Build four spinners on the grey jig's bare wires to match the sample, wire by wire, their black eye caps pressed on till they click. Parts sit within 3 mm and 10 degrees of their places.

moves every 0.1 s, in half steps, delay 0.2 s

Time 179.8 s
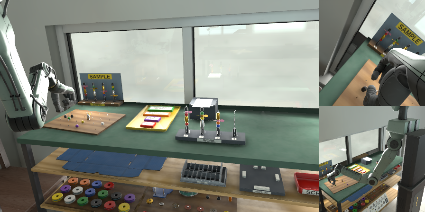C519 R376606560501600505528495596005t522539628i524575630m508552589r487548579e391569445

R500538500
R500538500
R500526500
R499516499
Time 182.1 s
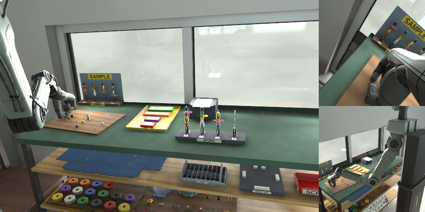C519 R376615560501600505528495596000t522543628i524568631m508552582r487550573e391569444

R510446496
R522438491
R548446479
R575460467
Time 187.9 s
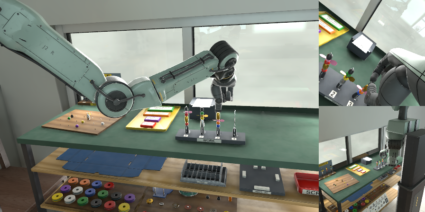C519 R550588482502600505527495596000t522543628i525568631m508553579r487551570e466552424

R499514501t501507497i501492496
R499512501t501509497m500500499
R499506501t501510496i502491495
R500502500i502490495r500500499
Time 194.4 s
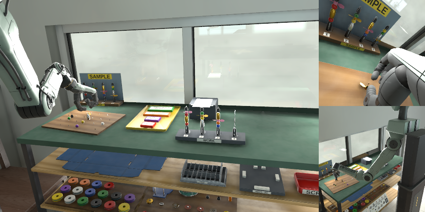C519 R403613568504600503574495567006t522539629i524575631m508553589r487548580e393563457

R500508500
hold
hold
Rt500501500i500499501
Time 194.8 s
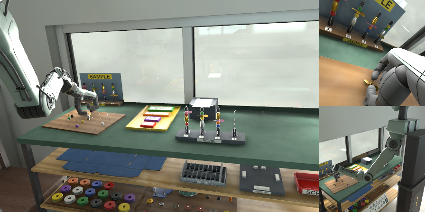C519 R403615568504600504574494567005t522539629i524574630m508553589r487548580e393563457

Rt500505500i500496501
hold
Ri500495500
Rt501503500i501495500
Rt500503500i500495500
Rt500503499i500495500
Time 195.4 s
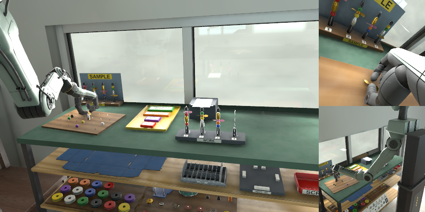C519 R403615568504600504574494567000t522543629i524569631m508553589r487548580e393563457

Rt500499499i500499500
Rt500502498i500498498m500500499r500500499
Rm500500496r500500496
Rt501503499i501498499
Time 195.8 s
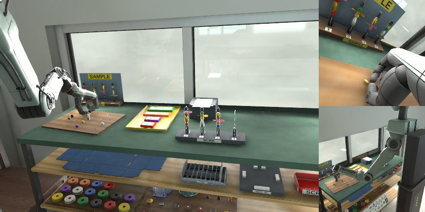C519 R403615568504600504574494567000t522544629i525566631m508553589r487548580e393563457

Rm500500496r500500496
Rm500500496r500500497
Rt500503499i500497499m500500496r500500497
hold
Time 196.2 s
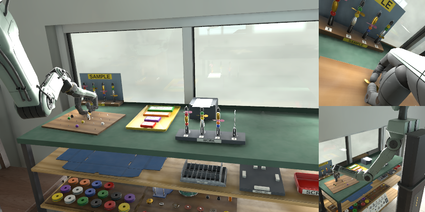C519 R403615568504600504574494567000t523544629i525567630m508553585r487548575e393563457

R500498500m500500498r500501498
R500482500
R503462500
R512444495
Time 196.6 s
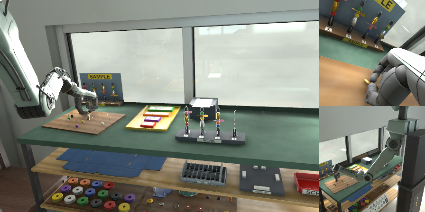C519 R403615568504600504574494567000t522544629i525566631m508553581r487549572e393563457

R525438486500498500500
R551446470499494501500
R577460457499492501500
R590472451500492500500
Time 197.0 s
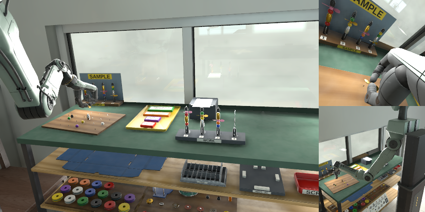C519 R407602566504600504573494568000t522544629i525566631m508553581r487549572e396564455

R592482450500490500500
R592484447500490500500
R593484448499492499500
R592484450499492499500
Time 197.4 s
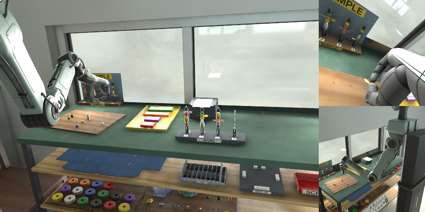C519 R427596555503600505568495573000t522544629i525566631m508553581r487549572e404570445

R592484450500490500500
R593484448500490500500
R593482448499492499500
R592484447499492499500
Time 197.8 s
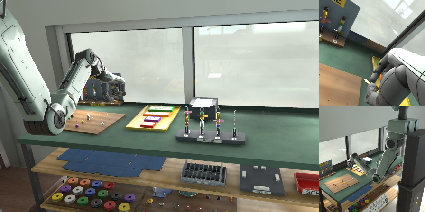C519 R450592542503600505562494579000t522544629i525566631m508553581r487549572e411572437

R593484448500492500500
R592482450500492500500
R592482450499492499500
R592482450499492499500
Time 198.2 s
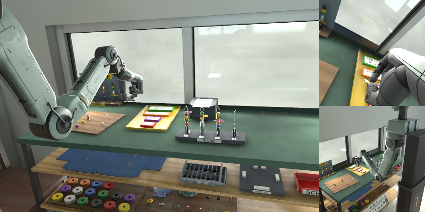C519 R468589532502600505557494582000t522544629i525566631m508553581r487549572e418572434

R593484448499490499500
R593484448499490499500
R592482450500492500500
R592482447500492500500
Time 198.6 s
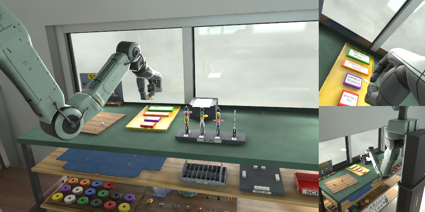C519 R489585520503600505550494586000t522544629i525566631m508553581r487549572e427570433

R592484447500490500500
R592484450500490500500
R592482450499492499500
R593484448499492499500
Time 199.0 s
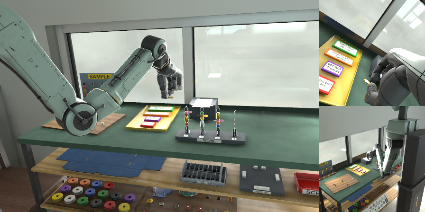C519 R510581508502600505544495590000t522544629i525566631m508553581r487549572e440566432

R593488448500492500500
R593494448500492500500
R593500448499492499500
R593506448499492499500
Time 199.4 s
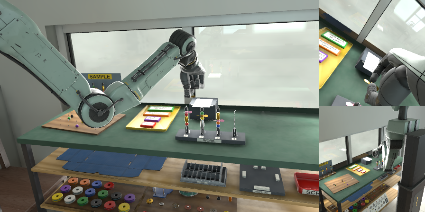C519 R531578497501600505537495593000t522544629i525566631m508553581r487549572e455558430

R592508447500490500500
R589510450501492499500
R585510454500494497500
R561512464
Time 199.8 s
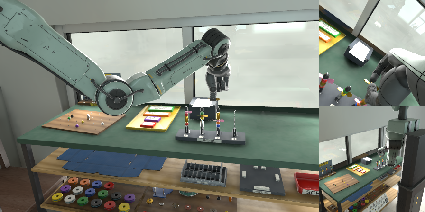C519 R555580484501600505530495595000t522544629i525566631m508553581r487549572e471547426

R539510478
R516506491
hold
R499500501
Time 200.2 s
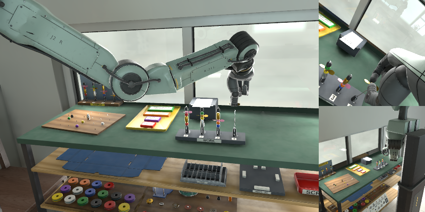C519 R564583478501600505528495596000t522544629i525566631m508553581r487549572e478540424

hold
R500502500500498500500
R500510500500494500500
R499520501500492500500
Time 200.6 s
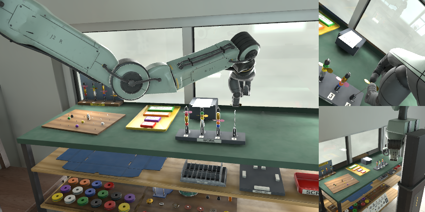C519 R564583478502600505528495596000t522544629i525566631m508553581r487549572e478540424

R500520503500494500500
R501514501
R500510500
R499514499
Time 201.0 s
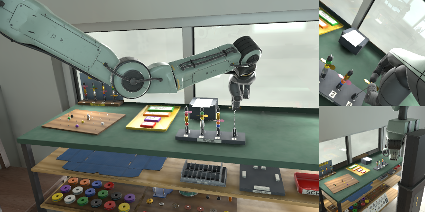C519 R564586478501600505524495597000t522544629i525566631m508553581r487549572e479539424

R499528499
R499542501
R501546501
R501546501
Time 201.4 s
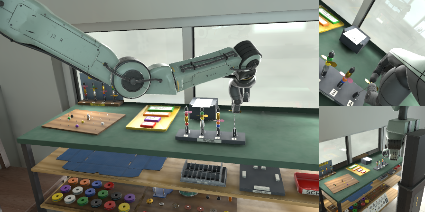C519 R564593478501600505524495597000t522544629i525566631m508553581r487549572e478539424

R500544500501500499500
R500542500
R500528500
R500512500500500500500t501502499
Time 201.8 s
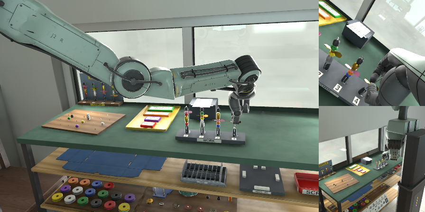C519 R564602478501600505523495597000t522544629i525566631m508553581r487549572e479539424

Rt500501500i500499500
Rt500499500i500501500
hold
Rt500498500i500502500
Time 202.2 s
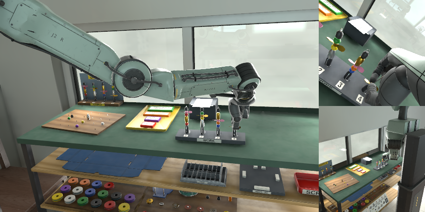C519 R564604478501600505523495597000t522544629i525566631m508553581r487549572e479538424

Rt500496500i499505500m500500503r500499503
Rt500495500i499507500m500500506r500499505
Rm500500507r500499506
Rm500499504r500500505
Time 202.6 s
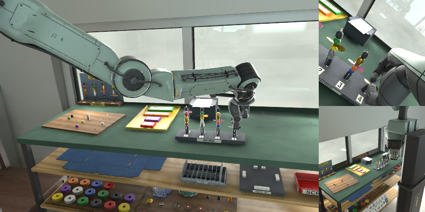C519 R564604478501600505523495597001t522541629i524570631m508553582r487549573e479538424

Rm499500503
hold
hold
Rm500500501
